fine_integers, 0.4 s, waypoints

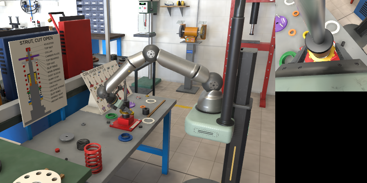R 550 96 826, -31 -64 -71, -90 43 0, 81. Base. Camera -172 1387 1483, 41 -84 -34, -90 -44 -1
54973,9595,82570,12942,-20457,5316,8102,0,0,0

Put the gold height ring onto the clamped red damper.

54958,9612,82373,12864,-20495,5288,9602,1,10,0
